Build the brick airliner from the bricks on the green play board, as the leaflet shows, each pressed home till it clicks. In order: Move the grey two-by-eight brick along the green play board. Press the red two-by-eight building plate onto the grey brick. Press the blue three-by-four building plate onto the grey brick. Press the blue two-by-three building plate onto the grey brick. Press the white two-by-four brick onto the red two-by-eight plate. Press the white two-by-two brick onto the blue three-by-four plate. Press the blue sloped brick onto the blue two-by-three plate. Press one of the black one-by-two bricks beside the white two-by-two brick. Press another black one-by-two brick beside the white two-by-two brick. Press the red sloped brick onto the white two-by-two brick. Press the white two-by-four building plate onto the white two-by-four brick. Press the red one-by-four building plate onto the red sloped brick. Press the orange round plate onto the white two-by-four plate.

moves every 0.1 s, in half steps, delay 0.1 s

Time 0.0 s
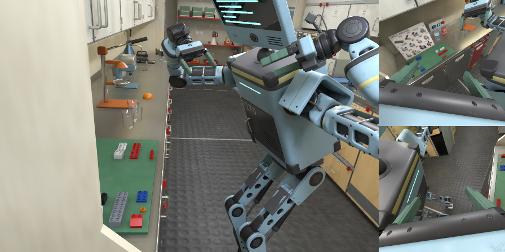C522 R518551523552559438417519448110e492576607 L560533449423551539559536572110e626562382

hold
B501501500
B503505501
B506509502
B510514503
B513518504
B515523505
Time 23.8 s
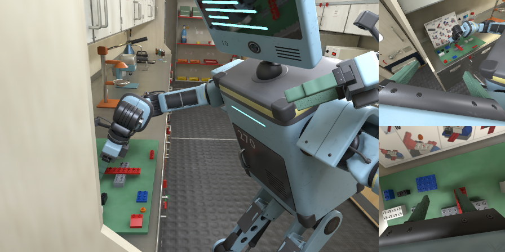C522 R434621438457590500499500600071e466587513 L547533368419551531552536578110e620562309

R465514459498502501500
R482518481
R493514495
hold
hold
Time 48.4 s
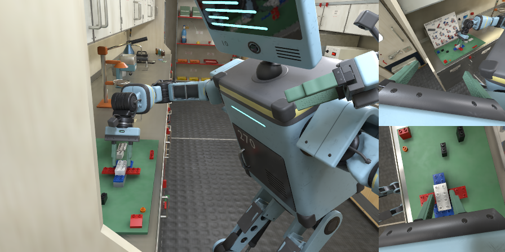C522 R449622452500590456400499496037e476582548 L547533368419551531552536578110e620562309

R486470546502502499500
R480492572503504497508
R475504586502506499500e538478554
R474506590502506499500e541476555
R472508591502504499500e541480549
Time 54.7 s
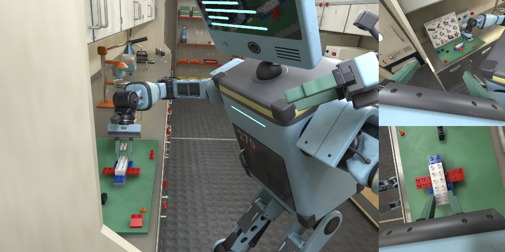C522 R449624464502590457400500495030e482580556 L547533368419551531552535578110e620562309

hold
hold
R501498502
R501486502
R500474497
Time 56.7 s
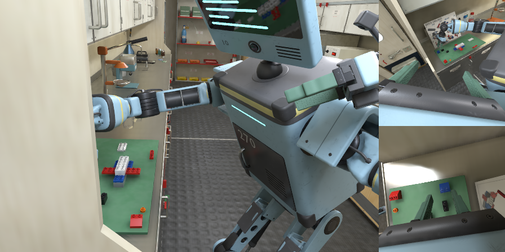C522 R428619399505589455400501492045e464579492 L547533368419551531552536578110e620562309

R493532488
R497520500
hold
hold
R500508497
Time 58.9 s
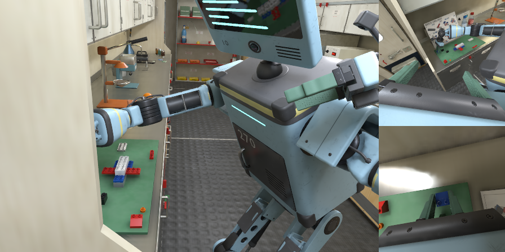C522 R427628394503589455400499492030e466582484 L547533368419551531552536578110e620562309

R525464552499502498500
R535478575
R541486589500502497500
R545486590
R546488589502502499500
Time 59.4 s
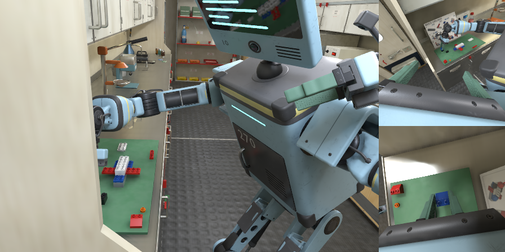C522 R435620409502589454400499494030e464582504 L547533369419551531552536578110e620562309

R545488590
R542486587
R540490582500502497500
R533508564
R520524543
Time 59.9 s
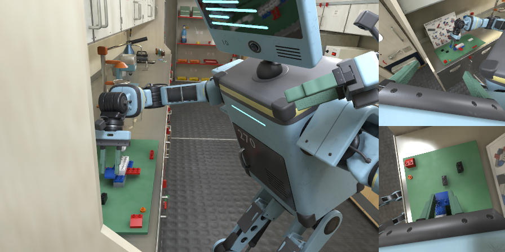C522 R447616432502589455400499495030e468582529 L547533369419551531552536578110e620562309

R508532519500500500500
R501528504
R500516500
hold
hold
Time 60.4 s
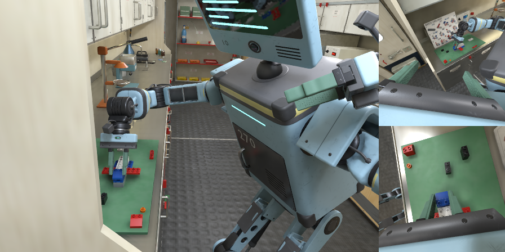C522 R449622438502589455400500496030e471584536 L547533368419551531552536578110e620562309

R501502504
R502502509
R502504506
hold
R500504500
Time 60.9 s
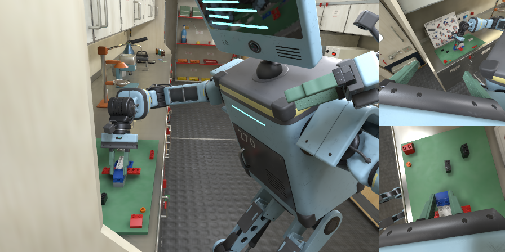C522 R450623439502589454400500496030e471584537 L547533369419551531552536578110e620562309

R498504501
R498504501
R500506500
R500516500
R500524500
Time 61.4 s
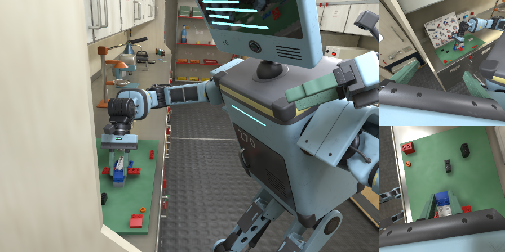C522 R450623439502589454400500496030e471585537 L547533368419551531552536578110e620562309

R500530500
R500534500
R500536500
hold
hold
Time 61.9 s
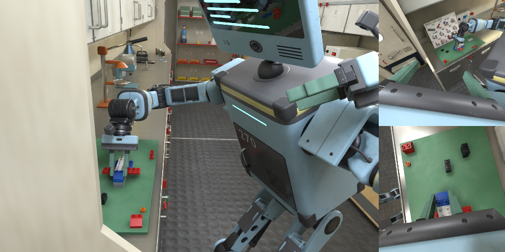C522 R450624439501588453400499496030e472585537 L548533369419551531552536578110e620562309

R501520502
R501506502
R501502502
R501502502503500497510
R501502502502500499507
hold
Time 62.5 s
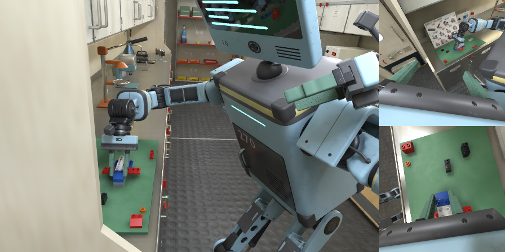C522 R450624439502589454400500496039e472585537 L547533368419551531552536578110e620562309

hold
R500498500
R500486500e496486501
R499474498500502500500
R494468492500512500500
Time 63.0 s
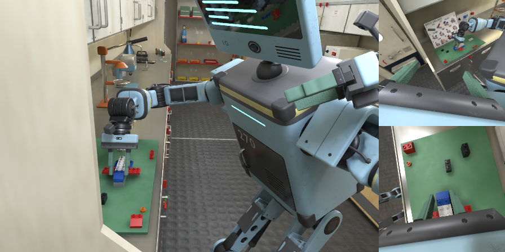C522 R450622439502589454400500496037e471584537 L547533368419551531552536578110e620562309

R491470484500522500500
R488482476502530499500
R485496473502536499508
R482504473500538500500
R482506473501538502500
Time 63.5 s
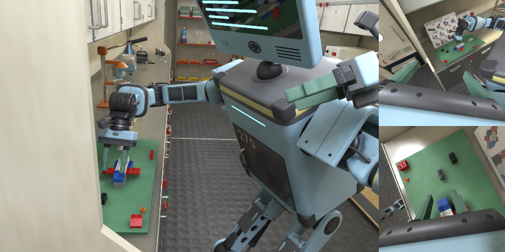C522 R447617434491589456402501521045e469582533 L547533368419551531552536578110e620562309

R484506474501538502500
R484508474500538500500
R484508474500536500500
R484506474500536500500
R484506474500538500500
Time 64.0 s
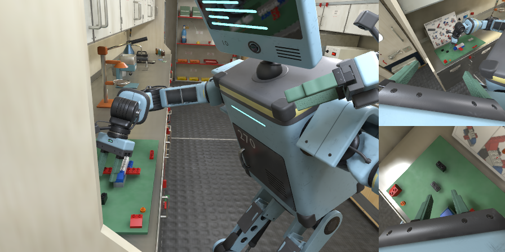C522 R442619428478589461414500551045e466583524 L547533368419551531552536578110e620562309

R485506476500538500500
R485506476500538500500
R485506476501538502500
R485508476501536502500
R485506476500536500500
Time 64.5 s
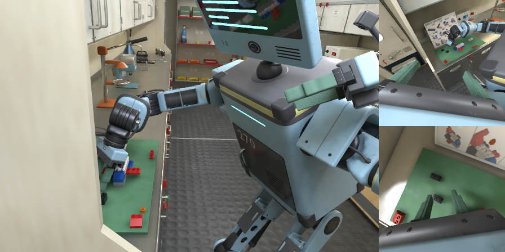C522 R438621420465590473440500580045e465585512 L547533368419551531552536578110e620562309

R485506476500538500500
R488506476500538500500
R488506476500536500500
R486506478500536500500
R488506479500534500500
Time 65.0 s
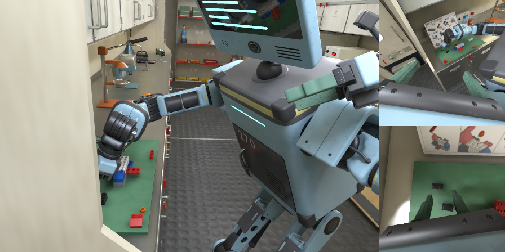C522 R434623414458590487471501596045e465586498 L547533368419551531552536578110e620562309

R489508481501532502500
R493506485501524502500
R495506491500514500500
hold
R500502500
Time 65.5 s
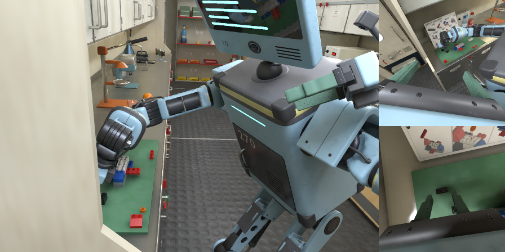C522 R431624410456590497493500600045e467586487 L547533368419551531552536578110e620562309

hold
hold
R494508500
R492516499
R489522499
R489524499500498500500
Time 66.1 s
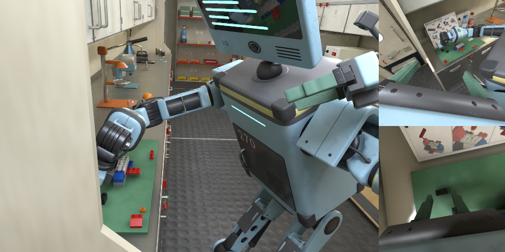C522 R431626410456590497493500600045e467586487 L547533368419551531552536578110e620562309

R493522501
R497516500
R498508501
R500502500
hold
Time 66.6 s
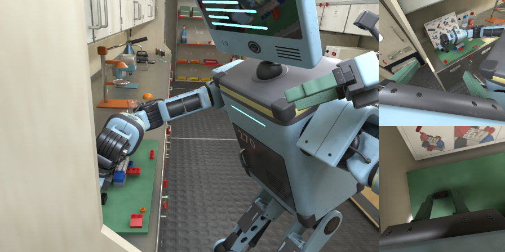C522 R429631410456590496492500600045e467588487 L547533368419551531552536578110e620562309

R500500500500500500460
R500500500500500500460
R500500500500500500460
R500500500500500500469
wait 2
R500488500
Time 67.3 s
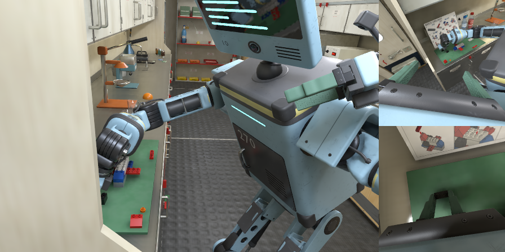C522 R429631410456590496492500600030e467588487 L547533368419551531552536578110e620562309

R501476502
R506460510
R512454524
R526460549500502500500
R536472571
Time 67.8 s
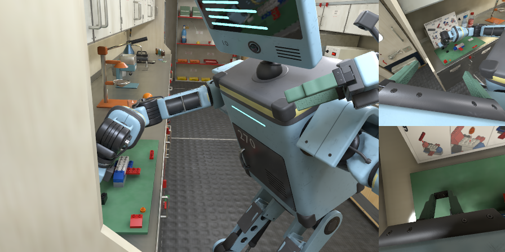C522 R430623412456590496492500600030e466585489 L547533368419551531552536578110e620562309

R542478585e492494580
R545478588502502499500e491474586
R545478588502504499500e492460587
R545478588e498460585
R546480589e507470586
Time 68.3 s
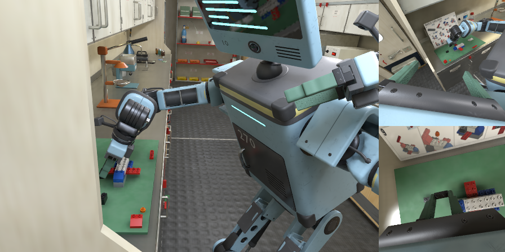C522 R442616434455589497494501600030e464581511 L547533368419551531552536578110e620562309

R545480588502502499500e511464585
R542480585500504500500e516466581
R539486577
R530508558500502497500
R518528534
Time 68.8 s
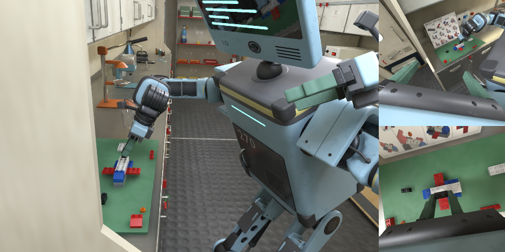C522 R453610456455589497495501600030e467573533 L547533368419551531552536578110e620562309

R507544515
R501548504
R500540500
R500528500
R500516500
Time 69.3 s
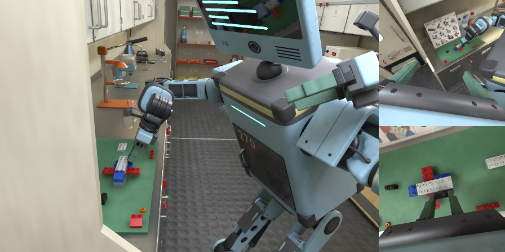C522 R456620461456590498496500600030e470578538 L547533368419551531552536578110e620562309

hold
hold
hold
R497498500
hold
R497502500
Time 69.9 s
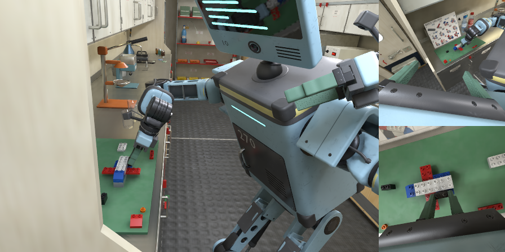C522 R456622461456590498496500600030e471579538 L547533368419551531552536578110e620562309

R497504500
hold
R500502500
R500504500
R500508500
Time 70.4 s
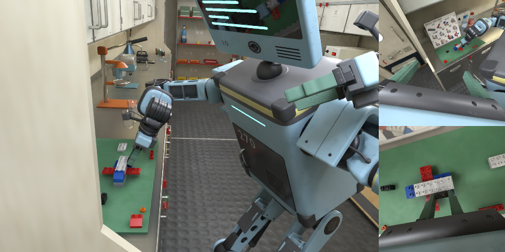C522 R455623461456590498496501600030e471579538 L547533368419551531552536578110e620562309

R500516500
R500524500
R500520500
hold
hold
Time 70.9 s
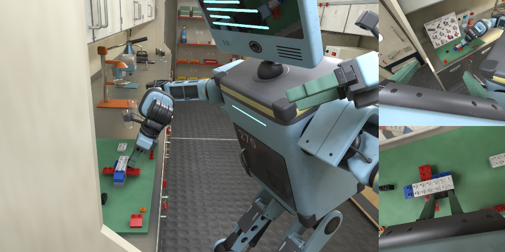C522 R455624461454589498496501600030e471580538 L548533369419550531552536578110e620562309

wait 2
R500512500
R500504500
R502502499
R502502499500500497510
R502502499500500500507
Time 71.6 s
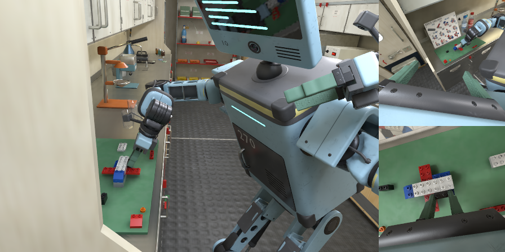C522 R455624461456590498496501600030e471580538 L547533368419551531552535578110e620562309

hold
hold
R500498500
R500488500e497486503
R499474498
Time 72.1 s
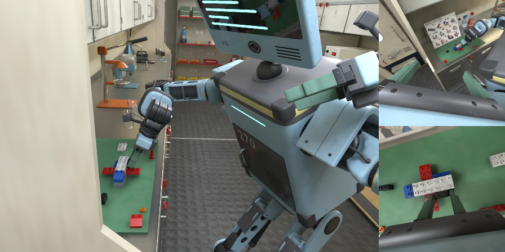C522 R456624461456590498496501600037e471580538 L547533368419551531552536578110e620562309

R496462485
R492458465
R483472436500502500500
R474490410500504500508
R472502398502504499500
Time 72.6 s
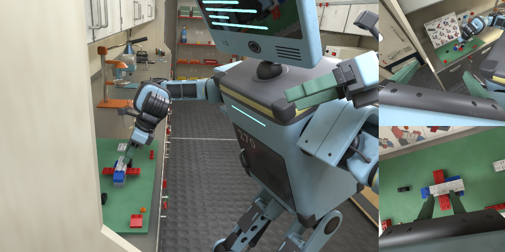C522 R453616453456590498497501600037e467576530 L547533369419551531552536578110e620562309

R472502398500504500500
R472500398
R473504403500502500500e497492403
R478518421500502500500
R483532446498502501500
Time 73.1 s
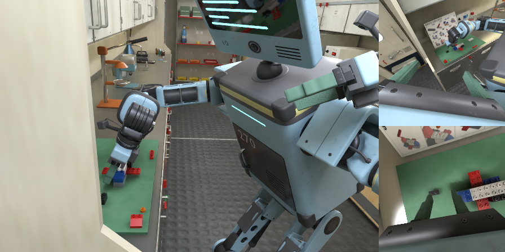C522 R445617424457590500500500600045e463576502 L547533368419551530552536578110e620562309

R490538472
R496532493
R500520500
hold
hold
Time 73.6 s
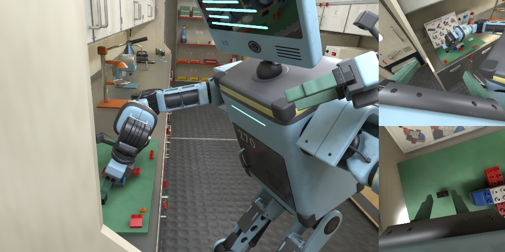C522 R443624418456590500501500600045e464579495 L547533369419551531552536578110e620562309

R496506501
R491514502
R488522502
R487524500
R493522501
R497516500
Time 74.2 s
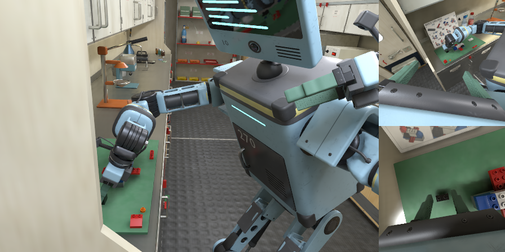C522 R441629419456590500501500600045e464581496 L547533368419551531552536578110e620562309

hold
hold
R500500500501498502460
R500500500501500502460
R500500500500500500462
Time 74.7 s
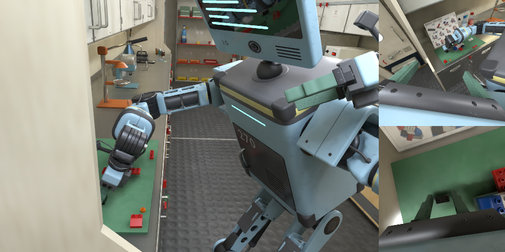C522 R441631419456590500501500600038e464582496 L547533368419551531552536578110e620562309

hold
hold
hold
R500488500
R500472500
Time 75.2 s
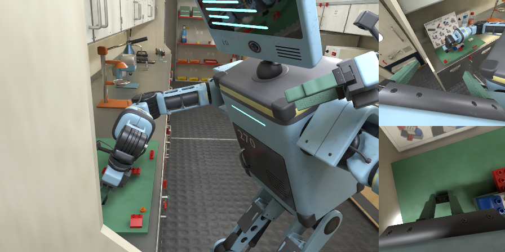C522 R441630419456590500501500600030e464582496 L547533368419551531552536578110e620562309

R502454499
R501442502
R500442516
R498450535
R497472562500498500500
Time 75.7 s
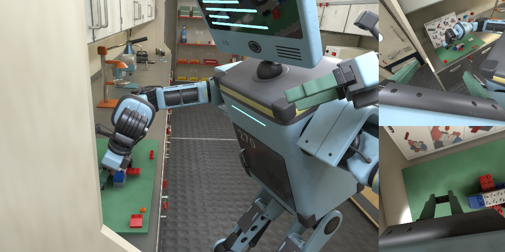C522 R441617421456590500500500600030e463577497 L547533368419551531552536578110e620562309

R496490589500496500500
R495500603502496499500e505494605
R494500605502496499500
R496500600500496500500
R499504595500496500500
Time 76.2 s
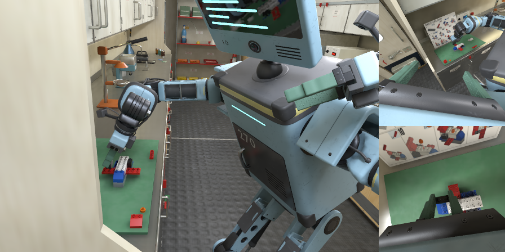C522 R440614446455590499497500600030e464574520 L547533369419551531552536578110e620562309

R498518575
R496530548
R498534523
R498528507500500500500
R500516500
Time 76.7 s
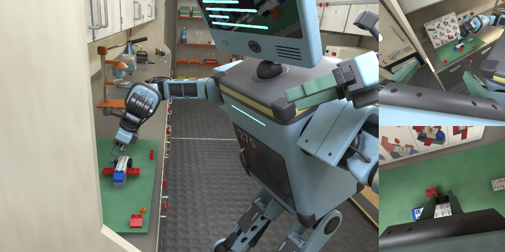C522 R439620460455589498495500600030e470576538 L547533368419551531552536578110e620562309

R500506500
hold
hold
R504502499498500501500
R510502499
R508502501
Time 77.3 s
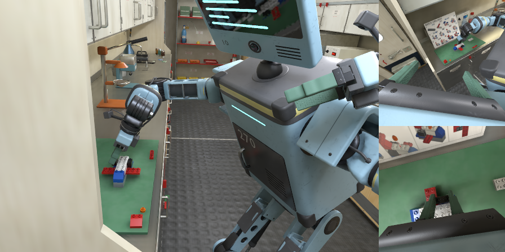C522 R440622460455589497495501600030e470577538 L547533368419551531552536578110e620562309

R503502500
R500504500
R500504500
R500504500
R500508500
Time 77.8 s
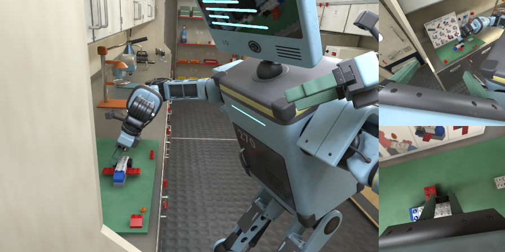C522 R441623460455589497495501600030e470578538 L547533368419551531552536578110e620562309

R500516500
R500524500
R500520500
hold
hold
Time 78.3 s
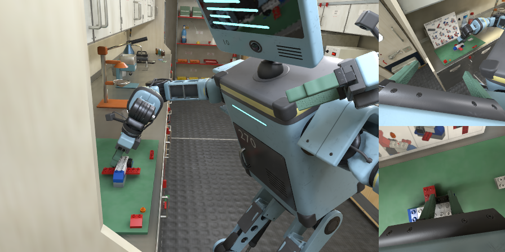C522 R441624460454589498495500600030e471579538 L548533368419550531552536578110e620562309

R500512500
R502504499
R502502499
R500502500499500498510
R500502500499500498507
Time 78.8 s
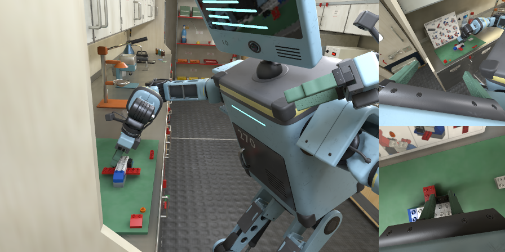C522 R441624460455589497495501600030e471579538 L547533368419551531552536578110e620562309

hold
hold
R500498500
R500486500e497486500
R500474497500498500500
R507464486500490500500
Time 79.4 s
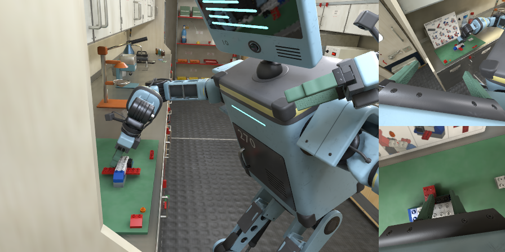C522 R441623460455589497495501600037e470577539 L547533368419551531552536578110e620562309

R512462474500482500500
R518474462500472500500
R521492451502466499508
R523502447502464499500
R522502448500462500500
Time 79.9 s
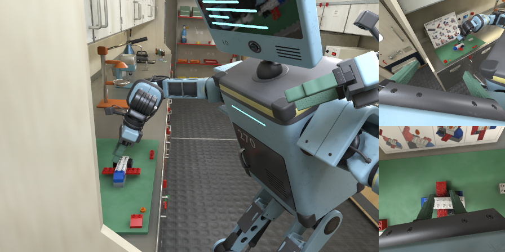C522 R444616452457590489476501597045e468575535 L547533369419551531552536578110e620562309

R523502449500462500500
R524502448500464500500
R524502448502464499500e490496472
R524502448502462499500e491496474
R524500448500462500500e492498472
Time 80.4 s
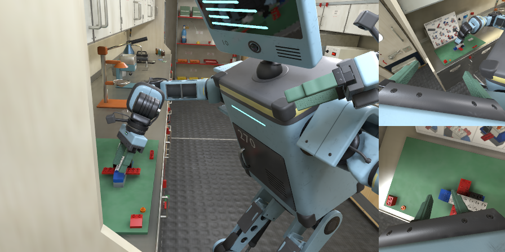C522 R451617438464590475444500583045e466575528 L547533368419551531552536578110e620562309

R524500448500462500500
R523502449500464500500
R526502450502464499500
R526502450502464499500
R526500450500462500500
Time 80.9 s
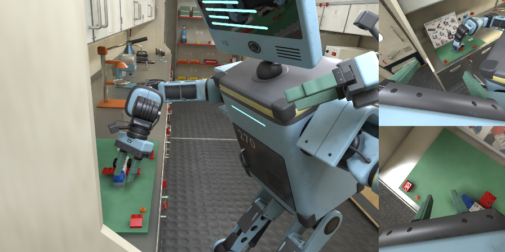C522 R457617424474590465419499558045e464575519 L547533368419551531552536578110e620562309

R526500450500462500500
R527502451499464498500
R527502451500464497500
R525502453502462499500e497494459
R524500451500462500500
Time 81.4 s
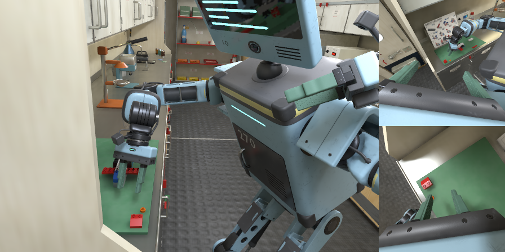C522 R464617410489590459404500527045e463576509 L547533368419551531552536578110e620562309

R525502453500464500500
R522514458500468500500
R519528466500474500500
R510534481500486500500
R504530492
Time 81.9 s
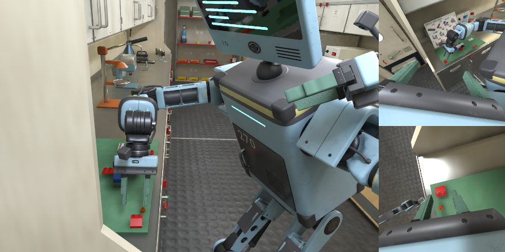C522 R470620399502591458400500495045e463577498 L547533368419551531552536578110e620562309

R500518500500500500500
hold
hold
hold
R500508494
R502516490
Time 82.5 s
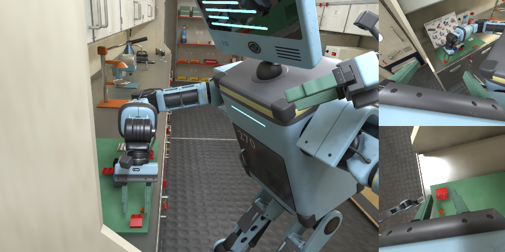C522 R471624398503591458400500493045e463579497 L547533368419551531552536578110e620562309

R503522487
R503524487
R502522493500498500500
R500516497
hold
